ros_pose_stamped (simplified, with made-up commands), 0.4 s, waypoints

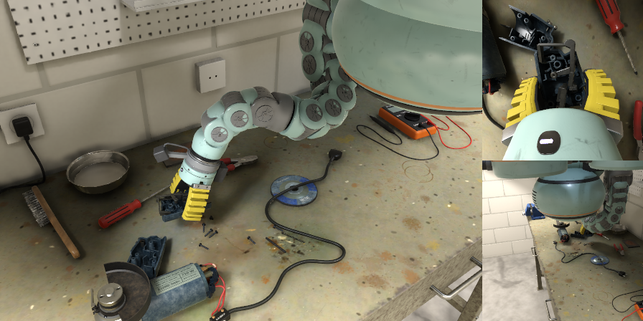R 226 372 79, 7 41 -91, 99 -16 0, 58. Camera -383 631 667, 67 -44 -59, -55 -84 0
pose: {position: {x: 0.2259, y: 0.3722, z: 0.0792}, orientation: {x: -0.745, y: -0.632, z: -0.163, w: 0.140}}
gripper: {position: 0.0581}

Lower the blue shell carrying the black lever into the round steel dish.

pose: {position: {x: 0.3650, y: 0.4236, z: 0.0817}, orientation: {x: -0.795, y: -0.567, z: -0.176, w: 0.125}}
gripper: {position: 0.0482}
